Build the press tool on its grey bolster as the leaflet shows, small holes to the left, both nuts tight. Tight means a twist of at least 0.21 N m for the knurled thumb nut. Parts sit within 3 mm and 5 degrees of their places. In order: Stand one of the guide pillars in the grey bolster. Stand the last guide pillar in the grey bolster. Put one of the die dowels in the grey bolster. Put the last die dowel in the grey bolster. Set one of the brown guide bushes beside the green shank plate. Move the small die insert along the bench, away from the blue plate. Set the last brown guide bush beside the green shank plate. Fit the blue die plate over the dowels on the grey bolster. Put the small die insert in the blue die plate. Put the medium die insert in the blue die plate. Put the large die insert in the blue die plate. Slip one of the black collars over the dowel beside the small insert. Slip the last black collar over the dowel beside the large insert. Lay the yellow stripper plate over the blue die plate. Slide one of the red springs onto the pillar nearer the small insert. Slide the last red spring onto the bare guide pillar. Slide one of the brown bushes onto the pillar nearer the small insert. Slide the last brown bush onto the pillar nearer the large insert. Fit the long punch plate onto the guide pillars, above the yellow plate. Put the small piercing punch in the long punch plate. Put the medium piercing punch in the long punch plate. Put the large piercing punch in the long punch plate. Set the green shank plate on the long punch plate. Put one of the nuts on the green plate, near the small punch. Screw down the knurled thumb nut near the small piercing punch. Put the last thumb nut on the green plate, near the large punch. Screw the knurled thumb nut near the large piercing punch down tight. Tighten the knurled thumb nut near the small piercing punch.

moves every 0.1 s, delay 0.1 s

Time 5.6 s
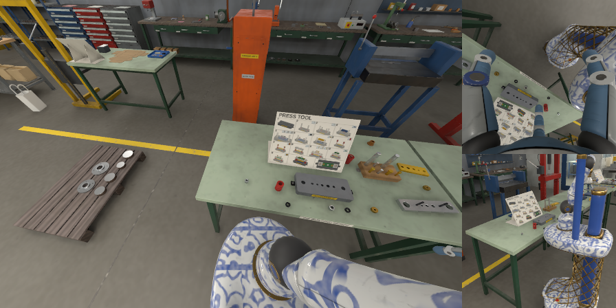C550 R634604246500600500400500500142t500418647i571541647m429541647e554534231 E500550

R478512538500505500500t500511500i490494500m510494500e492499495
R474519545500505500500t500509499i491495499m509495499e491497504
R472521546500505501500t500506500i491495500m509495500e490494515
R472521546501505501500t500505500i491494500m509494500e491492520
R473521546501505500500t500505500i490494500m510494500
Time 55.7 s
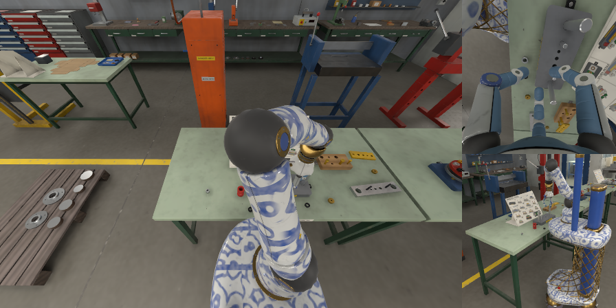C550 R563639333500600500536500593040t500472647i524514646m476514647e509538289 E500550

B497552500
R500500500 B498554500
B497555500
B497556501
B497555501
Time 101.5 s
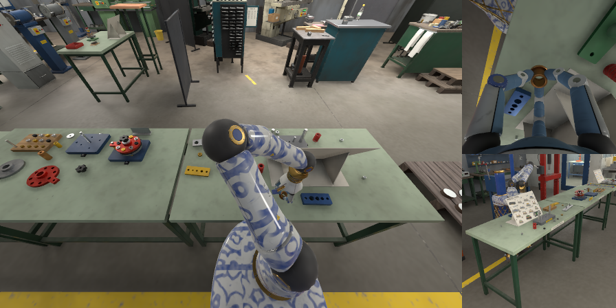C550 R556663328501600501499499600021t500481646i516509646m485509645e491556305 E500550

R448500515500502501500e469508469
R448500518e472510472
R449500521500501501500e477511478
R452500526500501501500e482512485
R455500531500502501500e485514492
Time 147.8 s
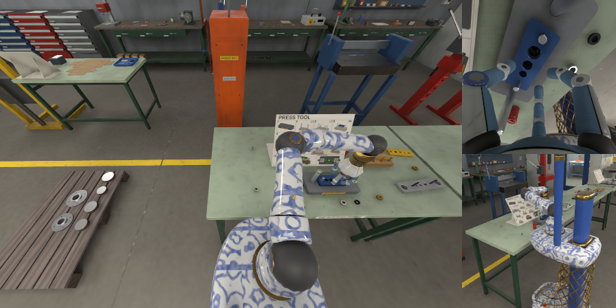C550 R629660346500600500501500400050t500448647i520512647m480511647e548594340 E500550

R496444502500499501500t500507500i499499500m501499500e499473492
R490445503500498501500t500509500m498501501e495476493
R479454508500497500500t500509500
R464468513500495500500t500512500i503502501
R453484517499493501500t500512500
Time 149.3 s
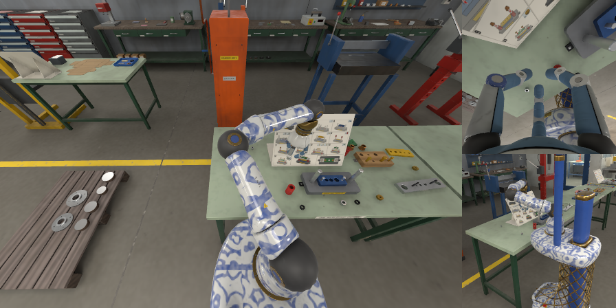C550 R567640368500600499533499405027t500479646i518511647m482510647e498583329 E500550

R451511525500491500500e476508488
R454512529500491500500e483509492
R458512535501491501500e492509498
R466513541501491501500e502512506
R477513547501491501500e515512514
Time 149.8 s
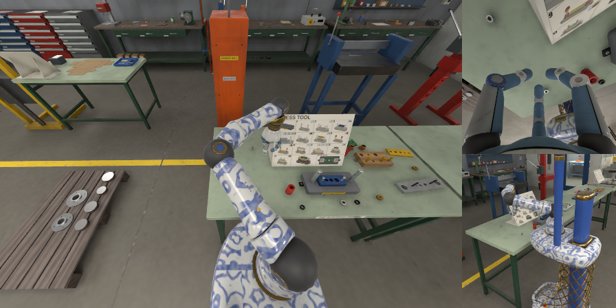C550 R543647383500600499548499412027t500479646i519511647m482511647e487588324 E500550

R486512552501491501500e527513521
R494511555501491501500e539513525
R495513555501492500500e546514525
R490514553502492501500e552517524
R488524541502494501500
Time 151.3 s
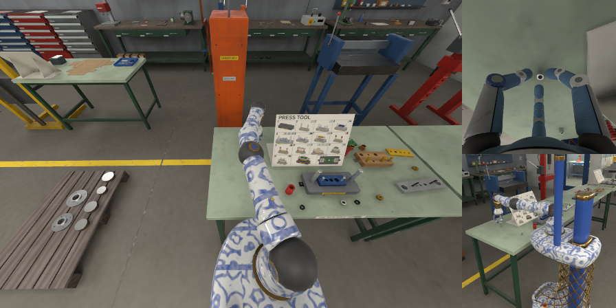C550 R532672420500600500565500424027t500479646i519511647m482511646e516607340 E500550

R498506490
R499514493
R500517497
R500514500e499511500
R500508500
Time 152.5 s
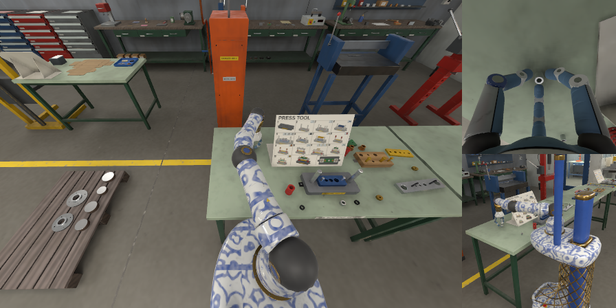C550 R531680417500600500565500424025t500480646i518510647m482510647e509611339 E500550

Rt500504500i495497500m504497500
Rt500504500i495497500m504497500
Rt500504500i495497500m504497500
Rt500502499i496498498m504498498
Rt500508496i488494493m512494493
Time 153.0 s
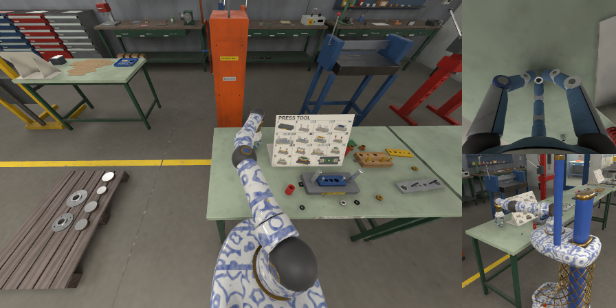C550 R531680417500600500565500424014t500485647i512507648m487507647e509611339 E500550

Rt500513492i481490487m519490487
R500498499t500515492i480489486m520489487
R500490499
R500479498
R502466490
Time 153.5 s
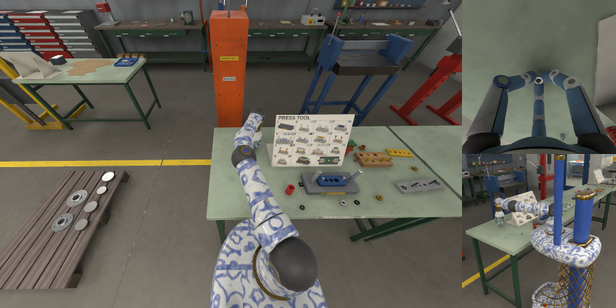C550 R531679417500600500565500424010t500487646i511506646m489507646e509610339 E500550

R504459480
R506464466e466477483
R509474454e461481478
R514482448499501500500e465484478
R519485448e474484481
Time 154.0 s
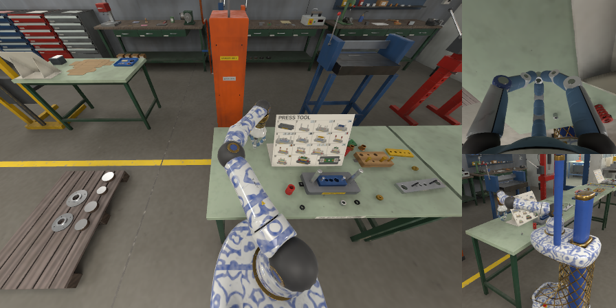C550 R534661403500600501565501424010t500487646i511506646m489507646e495598332 E500550

R527487452e485486487
R533488456498501499500e494488493
R539487461e503489499
R543487466499501499500e511489504
R548488471499502500500e520489509
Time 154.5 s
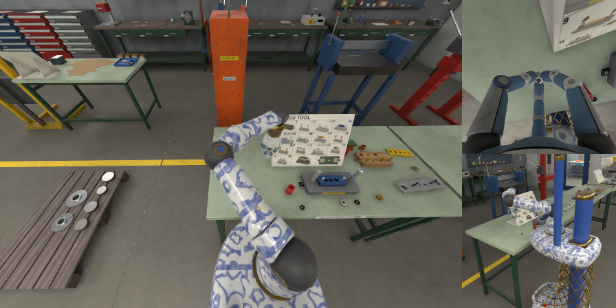C550 R549655379500600501564501423010t500487646i511506646m489507646e488590325 E500550

R551488475e527491513
R553488479e532492515
R554488482499501499500e536492515
R554488483e538493514
R554489483e539494512
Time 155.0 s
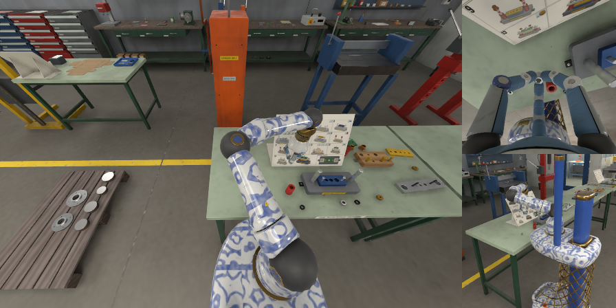C550 R575648367499600500562501422010t500487646i511506646m489507646e502585332 E500550

R553489483500501499500e542495511
R553489483t500514492m518488488e544495509
R553491484500501500500e546496506
R552496484e547498504
R549509485500501499500e543506504
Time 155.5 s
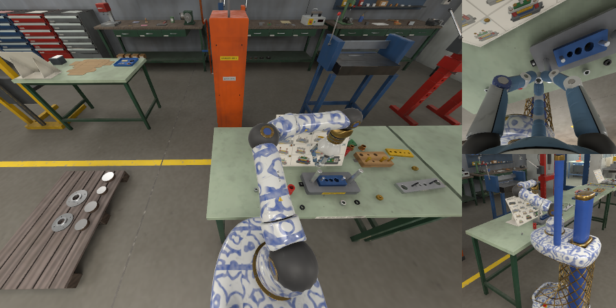C550 R604643358499600500561500421010t500487646i511506646m488506646e525582337 E500550

R543524487e536514505
R528539491e524520506
R515547495e512523506
R505542498e504520505
R500529500e499513503
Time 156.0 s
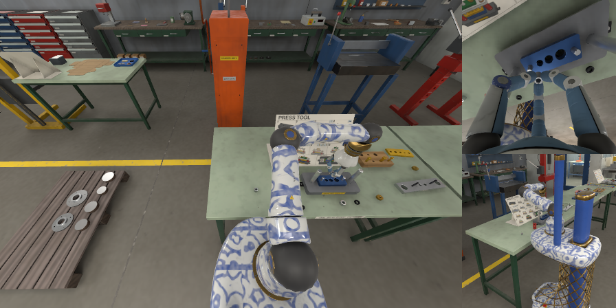C550 R622657352499600500560500420010t500487646i510506646m488506646e542589339 E500550

R499515500e498508502
hold
hold
hold
R499502500
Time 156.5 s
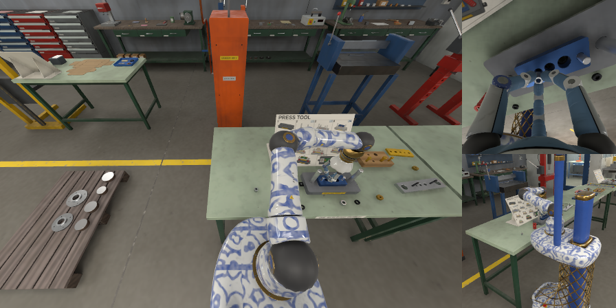C550 R622665352500600500560500420010t500487646i510506646m488506646e542593340 E500550

R499505499
R499507499
R500507500
R500507500
R500506500
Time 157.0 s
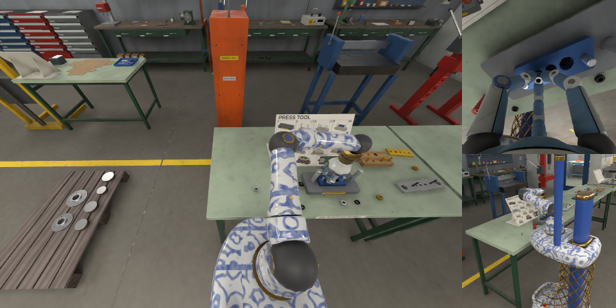C550 R622668352500600500560500420010t500487646i510506646m488506646e542594341 E500550

R500504500
hold
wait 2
Rt500507497i490494495m510494495
R500499500t500501500i499500500m501500500
Rt500499500i501500500m499500500
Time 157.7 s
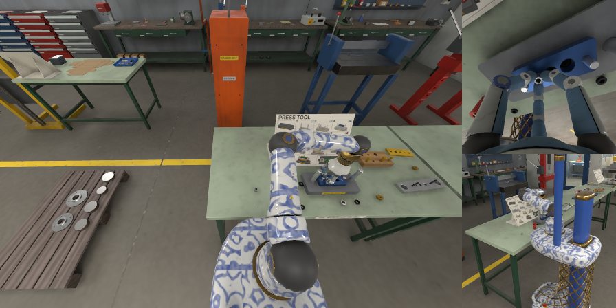C550 R622669352500600500560500420010t500487646i510506646m488506646e542595341 E500550

Rt500499499i501501499m499501499
Rt500498499i501501499m499501499
Rt500498499i502501499m498501499
Rt500492500i508505500m493504500
Rt500493501
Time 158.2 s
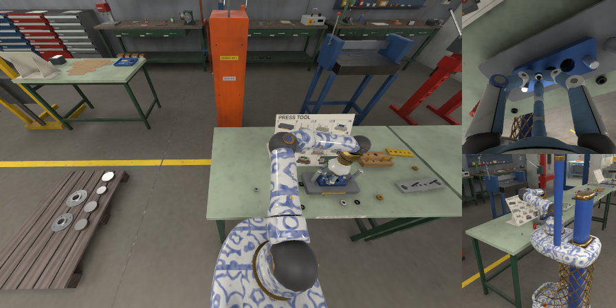C550 R622669352500600500560500420017t500483645i513507646m486508646e542595341 E500550

Rt500495501m495503501
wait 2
R500499500
hold
R500499500
R500494500
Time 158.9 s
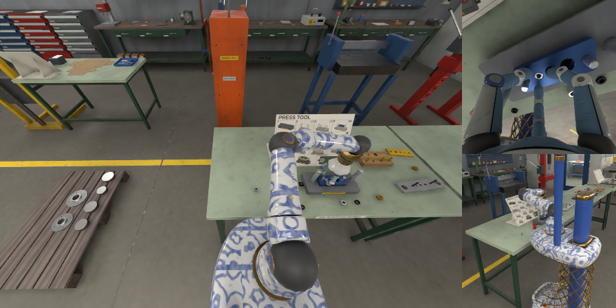C550 R622669352500600500560500420031t500477646i521512646m480511647e542595341 E500550

R500485500
R499473500e498489498
R498460499e496483496
R491454499e491479495
R480454498
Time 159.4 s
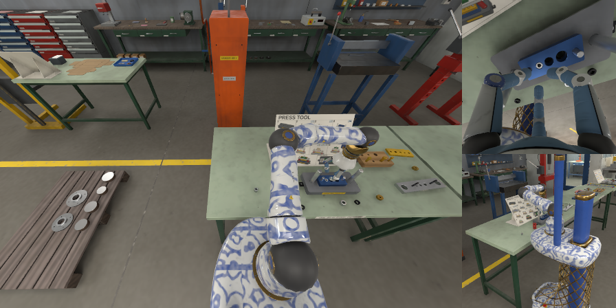C550 R621655352501600500560500420031t500477646i521512646m480511647e541590340 E500550

R467465498499499500500
R455480497
R447494496500498501500e450494493
R445503496500498501500e448501492
R445508496499498501500e449502489
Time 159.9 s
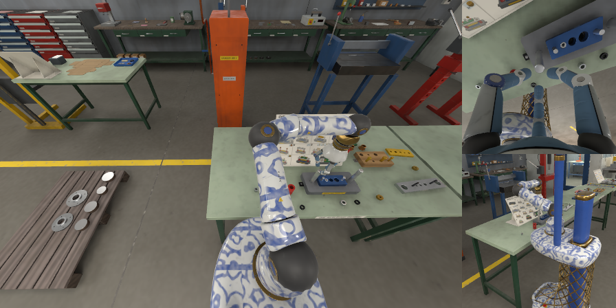C550 R600643350501600501562500421031t500477646i521512646m480511647e523580336 E500550

R446510496499498501500e450502485
R446510496499498501500e451504482
R445510496e452506479
R445510496499498501500e452505475
R446509496e455507473
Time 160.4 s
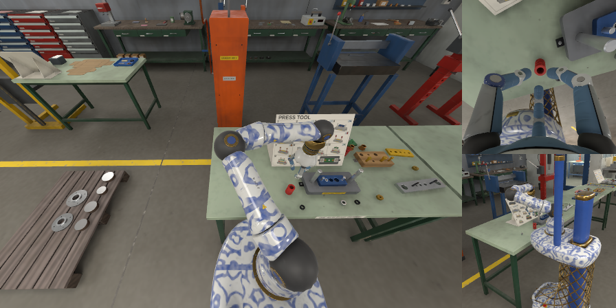C550 R572648348501600500564500423031t500477646i521512646m480511647e496582327 E500550

R446509496499498501500e457508470
R446509496e459508467
R447512496500498501500e462509465
R448516496e466512465
R455524496499499501500e472515470
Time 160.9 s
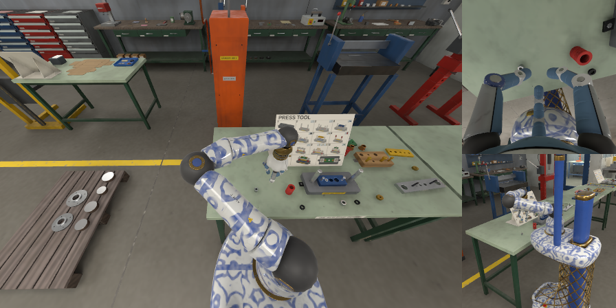C550 R543654346500600500567500425031t500477646i521512646m480511647e473587311 E500550

R466534497499499501500e479520479
R479537499500499501500
R490531500
R497520500
hold
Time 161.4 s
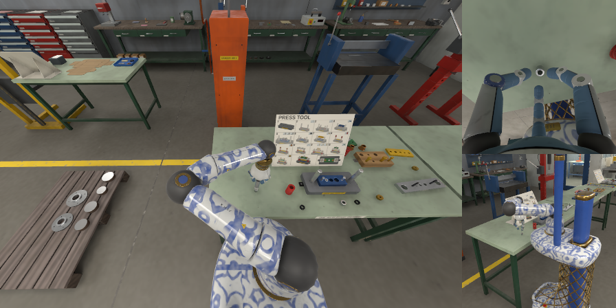C550 R530670345500600499568500426031t500477646i521512646m480511647e463596301 E500550

hold
hold
R500500500
R500501499
R500503494
R500506491
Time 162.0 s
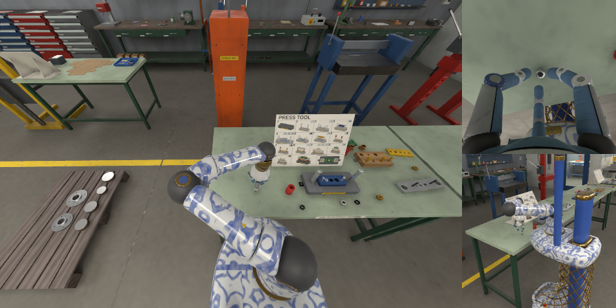C550 R530671345500600500568500426031t500477646i521512646m480511647e463596301 E500550

R500513493e497509498
R500519497e498513501
R501518499
R501512500
R500506500
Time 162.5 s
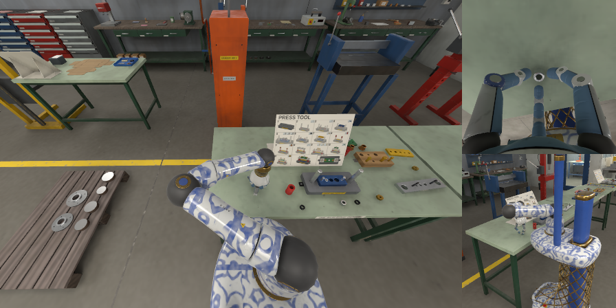C550 R530678342500600500568500426031t500477646i521512646m480511647e462600301 E500550

hold
hold
hold
Rt500505500i496498500m505498500
Rt500510500i491495500m510495500
Rt500511500i490494500m511494500
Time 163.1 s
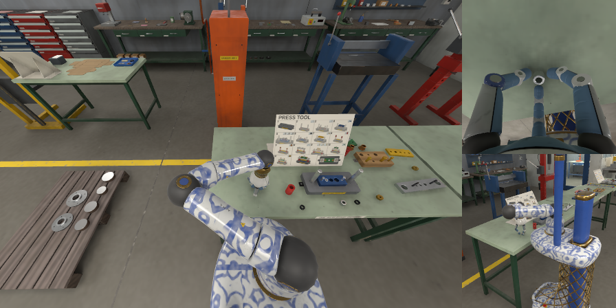C550 R530680342500600500568500426030t500478646i520512646m480511647e462601301 E500550

Rt500501500i498499499m503498499
Rt500505497i492496496m508495495
Rt500512493i485491490m516491489
Rt500516491i481489488m520489487
Rt500515492m518489488
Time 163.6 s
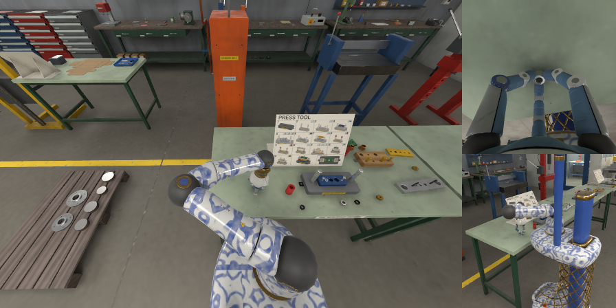C550 R530680342500600500568500426015t500485646i514508646m487507646e462601301 E500550

R501494500
R501486500t500514493
R503474500e502488499
R508461501e503482500
R518456502e509478508
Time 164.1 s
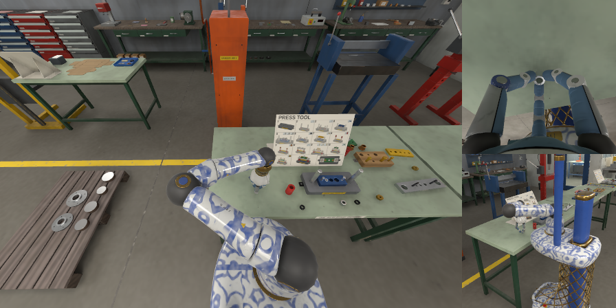C550 R531674342500600500568500426014t500486645i514508645m488507646e463598301 E500550

R530458503e518477519
R540466504500499500500e525480527
R547475505e532483533
R551482506e537487536
R554487506499499499500e539490535
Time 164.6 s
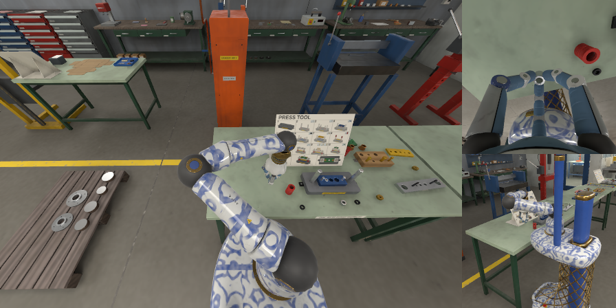C550 R547654344499600500568501427014t500486645i514508645m488507646e473587311 E500550

R554489505e542491532
R553489505e544492529
R553488505e546493526
R553488505e547494522
R553489505501499499500e548495519
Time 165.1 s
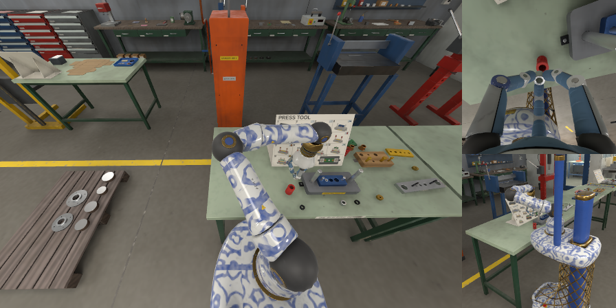C550 R575648347499600499569500428014t500486645i514508645m488507646e497582328 E500550

R553489505e549496516
R553488505e550496513
R553488505e551499510
R554491505501499499500
R553496505
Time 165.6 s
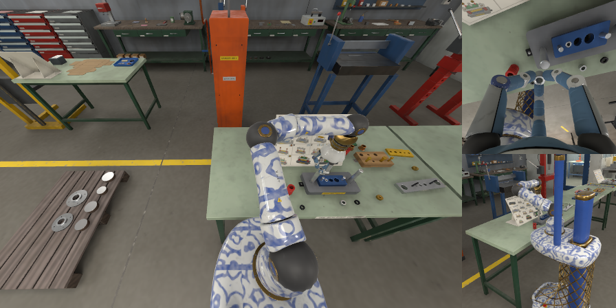C550 R603642350499600499570500428014t500486645i514508645m488507646e524580336 E500550

R549507505
R542523505e541518504
R530538504e529526506
R516547503
R505544501
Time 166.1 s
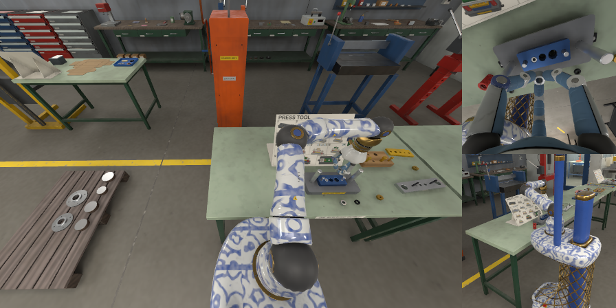C550 R627650352499600500570500429014t500486645i514507645m488507646e547586338 E500550

R500535500500499499500
R499522500
R499509501
hold
Rm517489489
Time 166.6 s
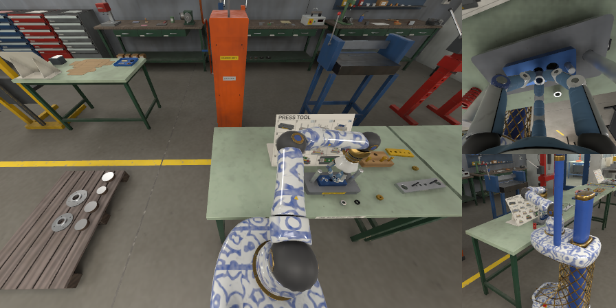C550 R628665352500600500571500429014t500486645i514507645m488507646e548593339 E500550

R500500500
R500501499501500500500
R499503499501500501500
R498505499501500501500
R499507499
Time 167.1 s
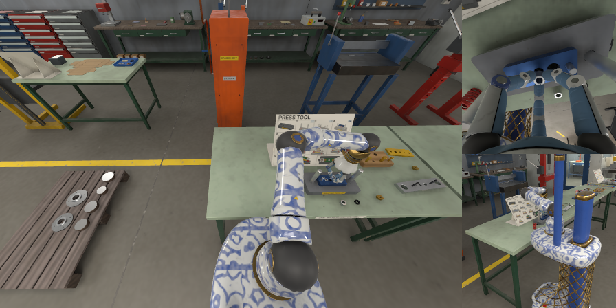C550 R628666352499600501571501429014t500486645i514507645m488507646e548593339 E500550

R500507499e499505501
R500507500e500508502
R500505500
hold
hold
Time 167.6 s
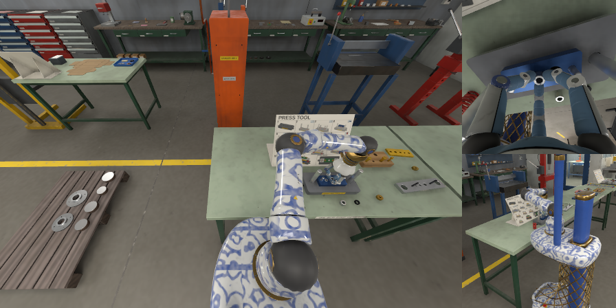C550 R628670352499600501571501429014t500486645i514507645m488507646e548595340 E500550

hold
Rt500507496i491495495m509494495
Rt500501500i499500500m501500500
Rt500499500i501500500m499500500
Rt500499500i501501500m499501500
Rt500498499i501501499m498501499
Rt500497499i502501499
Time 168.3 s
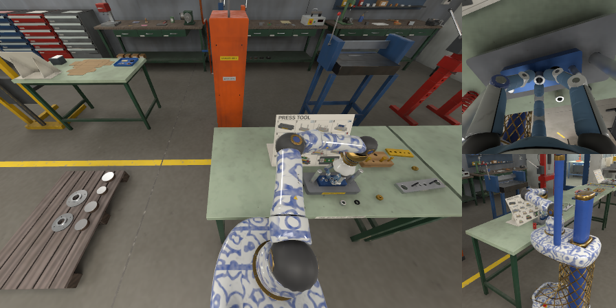C550 R628670352499600501571501429018t500484646i515508646m486508646e548595340 E500550

Rt500492500i506504500m493504500
Rt500493501
hold
Rt500498501i502501501
hold
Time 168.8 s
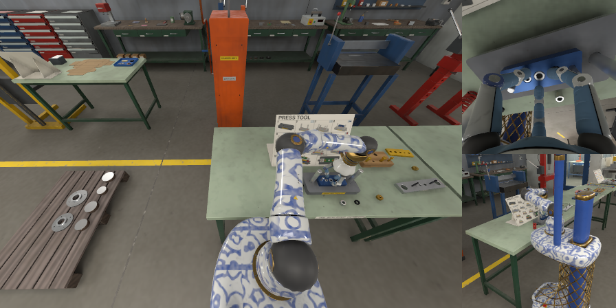C550 R628669352499600501571501429032t500476646i521512646m479512646e548595340 E500550

R500499500
hold
R500499500
R500495500
R500487500
R502483493500498500500
R506484480500493500500
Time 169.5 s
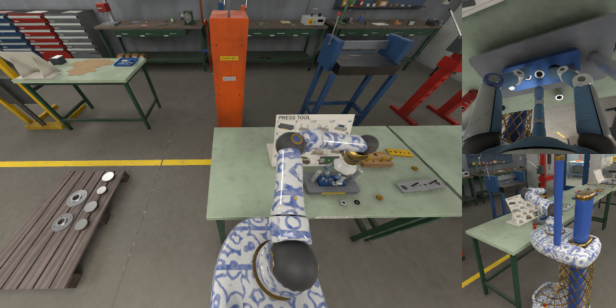C550 R628667352499600501571501429034t500475647i522513647m479512646e548594340 E500550

R510491467500489500500e508491496
R513500459500485500500e512495496
R514508456499484500500e515498496
R514512458499485499500e516501497
R510516468499489499500
